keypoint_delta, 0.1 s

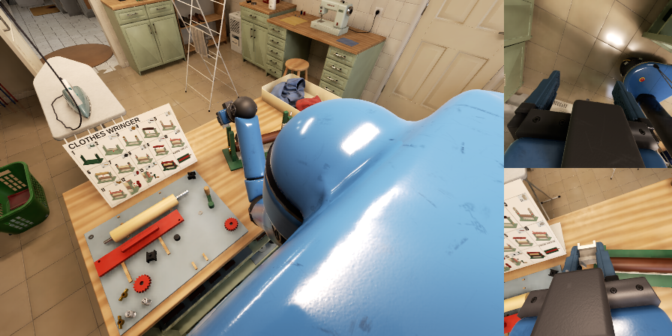R -113 529 695, -40 64 65, 85 0 53, 29. L -622 784 -458, 0 100 0, 57 0 82, 94. Base. Head -55 51. Camera 1627, 0 77 63, 100 0 0

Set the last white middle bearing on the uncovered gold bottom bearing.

R500499508528501520518500502 L500500500 B500500500
